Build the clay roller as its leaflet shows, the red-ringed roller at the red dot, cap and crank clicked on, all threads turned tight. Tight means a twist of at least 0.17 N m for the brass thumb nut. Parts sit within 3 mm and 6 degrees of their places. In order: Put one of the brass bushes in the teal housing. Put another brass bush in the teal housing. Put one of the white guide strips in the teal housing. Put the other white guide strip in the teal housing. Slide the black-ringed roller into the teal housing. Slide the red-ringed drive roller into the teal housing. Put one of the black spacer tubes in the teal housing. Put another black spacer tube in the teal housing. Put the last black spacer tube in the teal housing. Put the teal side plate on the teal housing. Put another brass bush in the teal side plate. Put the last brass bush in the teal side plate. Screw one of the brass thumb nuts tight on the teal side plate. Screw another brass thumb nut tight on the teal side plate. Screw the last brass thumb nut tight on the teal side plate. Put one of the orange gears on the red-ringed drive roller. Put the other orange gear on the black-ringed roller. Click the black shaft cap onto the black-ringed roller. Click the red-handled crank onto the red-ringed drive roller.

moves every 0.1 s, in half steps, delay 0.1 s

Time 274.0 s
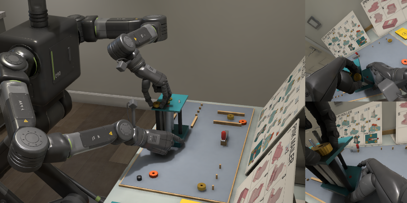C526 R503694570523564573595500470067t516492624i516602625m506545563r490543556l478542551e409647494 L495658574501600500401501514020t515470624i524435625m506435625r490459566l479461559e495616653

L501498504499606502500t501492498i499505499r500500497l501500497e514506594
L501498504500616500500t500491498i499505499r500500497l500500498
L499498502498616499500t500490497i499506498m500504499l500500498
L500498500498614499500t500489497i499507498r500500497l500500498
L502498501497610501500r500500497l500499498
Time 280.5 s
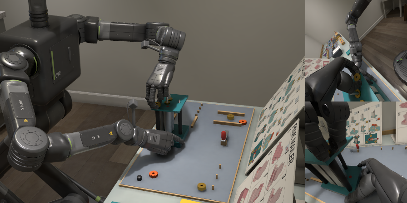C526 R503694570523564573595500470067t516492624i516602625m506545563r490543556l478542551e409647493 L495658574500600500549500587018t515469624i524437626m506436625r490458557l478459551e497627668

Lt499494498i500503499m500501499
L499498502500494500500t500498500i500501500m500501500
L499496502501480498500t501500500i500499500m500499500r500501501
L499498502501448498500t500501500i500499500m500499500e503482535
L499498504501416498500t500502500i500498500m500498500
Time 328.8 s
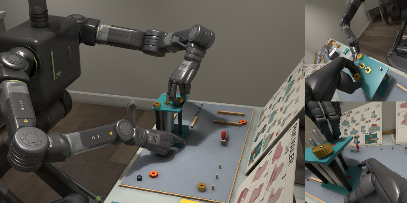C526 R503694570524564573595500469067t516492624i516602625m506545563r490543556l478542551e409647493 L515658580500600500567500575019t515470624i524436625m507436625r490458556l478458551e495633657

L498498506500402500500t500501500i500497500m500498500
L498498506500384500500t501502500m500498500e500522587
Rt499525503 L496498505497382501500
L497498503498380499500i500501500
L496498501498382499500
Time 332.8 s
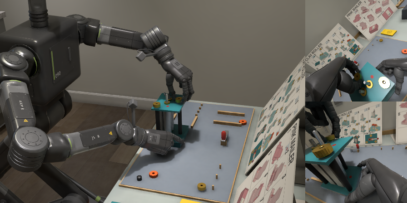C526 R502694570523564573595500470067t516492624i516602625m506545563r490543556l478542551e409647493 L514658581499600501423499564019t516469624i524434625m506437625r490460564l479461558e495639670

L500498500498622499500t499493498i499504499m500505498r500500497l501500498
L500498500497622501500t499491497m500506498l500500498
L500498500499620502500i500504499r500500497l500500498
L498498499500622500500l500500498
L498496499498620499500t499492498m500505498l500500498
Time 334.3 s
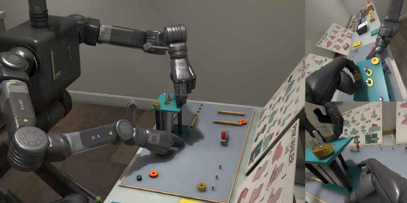C526 R502694570523564573595500470067t515492624i516602625m506545563r490543556l478542551e409647493 L515659581500600501474499596022t516471624i524434625m506434625r490460560l478460555e495638675

L497496501498372499500t499497500i500503500m500505500r500500506l501501505
L498498499498372499500i500499500
L497496501498406499500m500502500
L497498501500454500500t501499500i499500500
L499498504502520501500t502494499i499503500m500504498r500499499l500499499
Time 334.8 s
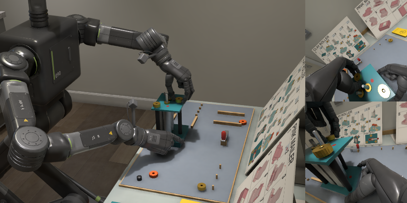C526 R502694570523564573595500470067t516492624i516602625m506545563r490543556l478542551e409647493 L514658581500600499406500533021t514471624i524433625m506436626r490460566l479461560e495637664

L501498503502574501500t502490497i499506499m500506497r500500497l500500497
L501498504502610501500t501495498i500503499m500504498l501500497
L501498503500624500500t500494498r500500497l501500497
L499498502497624501500t499493498i500503499m500504498r500500497l501499497
L500498500497620501500t499492498i500504499m500505498
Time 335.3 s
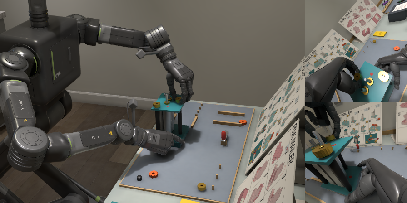C526 R502694570523564573595500470067t515492624i516602625m506545563r490543556l478542551e409647493 L514659581500600501436499577019t516469624i523434625m506436625r490460563l479461557e495638673

L500498500497618501500t499490497i499505499m500506498r500500497l500500498
L500496500500622500500l500500498
L500496500498624499500r500499497l500500498
L498496499498626499500l500499498
L498496499498600499500i500505499r500499498
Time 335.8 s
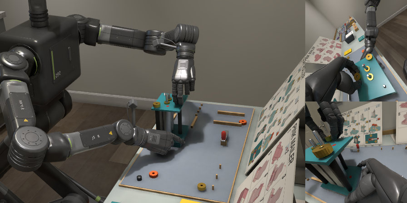C526 R502694570523564573595500470067t516492624i516602625m506545563r490543556l478542551e409647493 L515659581500600501528499596018t516469623i523435625m506437625r490460559l479460553e495637668

L496496499498560499500
L497496501
Lt500489497r499499499l500499499
hold
Lt500493498i500502499m500503499r500499499
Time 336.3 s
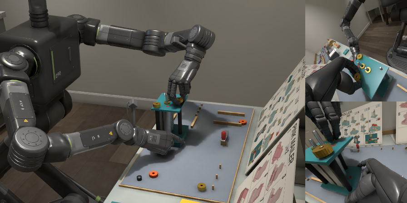C526 R502694570523564573595500470067t515492624i516602625m506545563r490543556l478542551e409647493 L515658580500600500568500574018t515470624i524436625m506437625r490459557l478459551e495633657

L499496502500494500500t500498500i500501500m500501500r501500500
L499496502500482500500t500501500i500499500m500499500r501501501l500501501
L499498504500444500500t500501500i500499500m500499500r500501501e504514550
L498500506503408499500t500501500i500498500m500498500
L498500506500386500500
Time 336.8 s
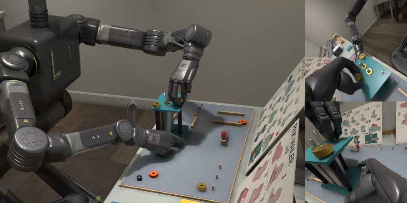C526 R502694570523564573595500470067t516492624i516602625m506545563r490543556l478542551e409647493 L515658580500600500550500587021t515472624i524434625m506436625r491459557l478459552e495634661

R499500502t501525503i499474503 L498498506498380499500
L497498503497380501500m500500499
L497498503500382500500
L496498501500382500500
L497498501500376500500t500499500m500499500r500501507l501501506
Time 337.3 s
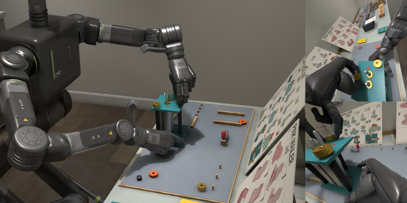C526 R503694570523564573595500470067t516492624i515602625m506545563r490543556l478542551e409647494 L514659581500600501459499591023t515472624i524433625m506434625r490459557l478459552e495637676

L498498499498374499500t500496500i500499500r500501509l501502508
L498496499498378499500
L498496499498416499500t500496500l500500503
L497496501500466500500t501497499i499502500m500501500r500499500
L501500503502530501500t501493498i499504499m500504499r500500498l500499498e504494525
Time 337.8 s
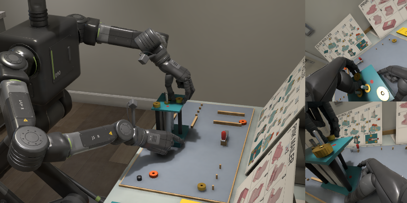C526 R502694570523564573595499470066t516492624i515602625m506545563r490543556l478542551e409647494 L514658581500600499404500529022t515470624i524432625m506433625r490460566l479461560e495636664

L501500503502582501500t502489496i499506499m500505498r500500497l501500497
L501498503500612500500t501490497r500500497l501500497
L501498503500622500500t500489497i500505499m500504499r500500497l501499497
L501498503498622499500t500490497r500500497l501500498
L502498501497622501500r500500497l500500498
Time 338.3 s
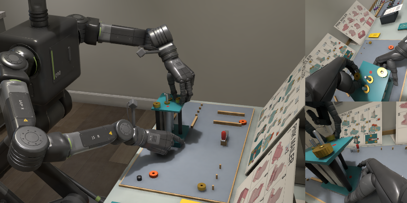C526 R503694570524565573595499470067t516492624i515602625m506545563r490543556l478542551e409647494 L514658581500600501437499578018t516468624i523433625m506435624r490460562l479460556e495636674

Rt499525503i501474503 L500498500497622501500i499506499r500500497l500500498
L500498500500622500500
L498496499500622500500r499499497l500499498
L498498499500618500500t500492498i499505499r500499498
L496496499497592501500t500497499i500502499m500501499r500500499
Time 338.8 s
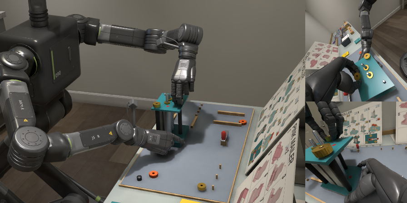C526 R503694570524564573595500469067t516492624i516601625m506545563r490543556l478542551e409647494 L515658581500600501529499596018t516468624i523434625m506435625r490460558l479460553e496635669

L496496501498552499500t501500500i500499500m500499500r500501502l500501501
L497498503499486497500t500500499i500498500m500498500
L499498504501426498500t500500499i500497500m500498500r500500501
L498498506500388500500i500499500e504522592
L498498506500378500500
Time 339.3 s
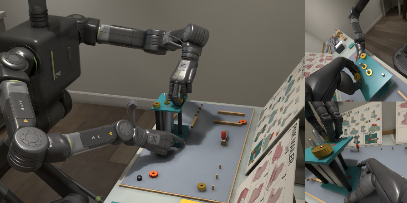C526 R503694570523564573595500470067t516492624i516601625m506545563r490543556l478542551e409647493 L515658581500600501541499591022t515470623i523432625m506434624r490460559l478460554e495634664

L497498503498378499500i500501500e496520556
L497498501498380499500
L496498501498378499500
L497498501500374500500t500504501i500499500m500498501r500500502l501500502
L497498501498372499500t500500501m500503501r499500507l500501506
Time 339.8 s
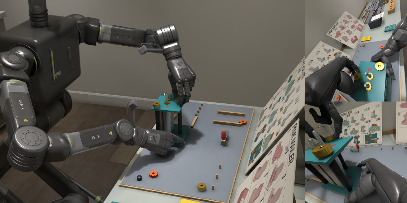C526 R503694570523564573595500470067t516492624i516601625m506545563r490543556l478542551e409647493 L514659581500600501447499585022t515470623i523433625m506433624r491460559l478460554e495638675

L498496499498372499500
L498496499498402499500t500497500i500499500m500504500l500500504
L498496499500454500500t500497500m500504500
L501498504502520501500t500501500m500501499
L501500504502574501500t501496499i500502500m500503499r500500499l500500499
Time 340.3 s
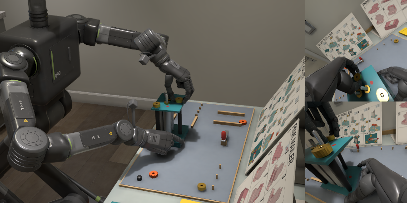C526 R503694570523564573595500470067t516492624i516601625m506545563r490543556l478542551e409647494 L514658581500600499404500528022t515471624i523431625m506436626r490460566l478461560e495637663

L501500504502606501500t501492498i500504500m500504498r500500497l501500497
L501498503500620500500t500494499i500502500m500503499
L500498500500622500500t499497500r500500497l501499497
L500498500498620499500t499497499r500500497l501500497
L500498500498620499500t499495499i500502500m500503499
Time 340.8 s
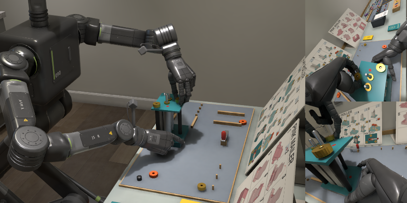C526 R503694570523565573595500470067t516491624i516601625m506545563r490543556l478542551e409647493 L515658581500600501459499591019t516469624i524433625m506437625r490460562l479460556e495638675

L500498500497622501500t500493498i500502499m500504498r500500497l500500498
L498498499500622500500t500492498i499503499r500499497l500500498
L498498499500622500500m500505498r500500498
L496496501498600499500t500496499i500501500m500502500r500500499
L496496501497562501500t500501500i501500500m500500501r500500502l500500501
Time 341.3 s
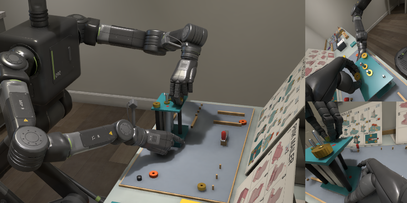C526 R503694570523564573595500470067t516491624i516601625m506545563r490543556l478542551e409647493 L515659581500600501552499585018t516469624i523433625m506437624r490460558l479461553e495635665

L497496503500498500500t500501500i501498500m500498500r500500502
L499498504501436498500t500501500m500497500
L500500506501394498500
L498498506498380499500i500501501
L496498505498378499500t500501500m500499500r500500501l501500501e496522560
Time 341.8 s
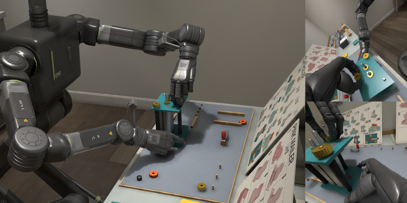C526 R502694570523564573595500470067t516491624i516601625m506545563r490543556l478542551e409647493 L515658581500600501526499596023t516471624i524432625m506434625r490460560l478461554e495636667

L495498502498378499500t500502500m500499500r500500502l501500502
L496500501500376500500t500503500m500498500l501501502e497514503
L497498501500376500500t500502500i500499500r500500502l500500502
L498498499500374500500t500496500i500502500m501505500r500500504l500500504
L500498500498372499500m501505500
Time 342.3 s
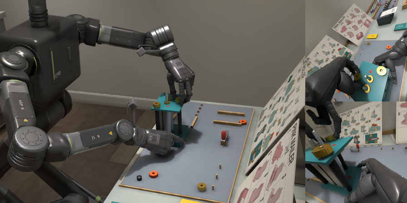C526 R502694570523564573595500470067t516491624i516601625m506545563r490543556l478542551e409647493 L514658581500600501434499575025t515473624i524433626m506432625r490460563l479461557e494640673

L498498499498394499500i499501500m500505500
Lt499500500i499502500m500501500
L499498502502506501500t501495499i499504499m500503499r500499499l500500499
L501498504502566501500t502490497i499506498m500505497r500500497l501500497
Rt499526503i499476503 L501498504502604501500t502487496i499507498m499506497
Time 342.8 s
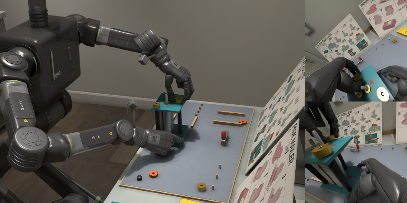C526 R502694570523564573595500470067t516491624i516601625m506545563r490543556l478542551e409647493 L514658581500600500407500536019t515470624i523435626m507436626r490460565l479461559e494640662

L501498504500622500500t501489497i500505498r500500497l501499497e501500570
L501498503500624500500t499489497i499507498r500500497l501500497
L501498503497626501500m500505498r500500497
L502498501497626501500r500500497l500500498
L502498501497626501500r500500497l500500498
